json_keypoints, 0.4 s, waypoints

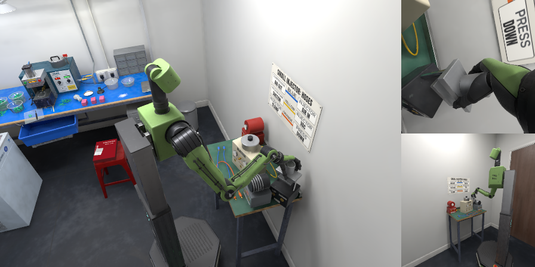R 585 -330 1019, 15 -52 -84, 97 25 1, 63, tips 25 3 127, 21 83 127, 3 80 123, -12 86 122. Base. Camera -244 -918 2131, 35 68 -65, 86 -51 -7
{"arm": {"points": [567.7, -267.6, 1120.3, 545.4, -340.5, 1018.8, 625.4, -319.4, 1019.7], "thumb": [25.1, 3.5, 126.7], "index": [21.1, 82.6, 126.6], "middle": [3.0, 79.9, 122.8], "ring": [-12.5, 86.5, 121.8]}, "base": [0.0, 0.0, 0.000]}

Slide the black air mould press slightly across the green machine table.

{"arm": {"points": [562.8, -268.9, 1118.5, 546.2, -339.9, 1017.3, 611.7, -323.0, 1017.4], "thumb": [27.1, 46.5, 121.7], "index": [20.0, 62.8, 123.7], "middle": [4.2, 74.0, 123.2], "ring": [-12.5, 86.9, 121.8]}, "base": [0.0, 0.0, 0.001]}
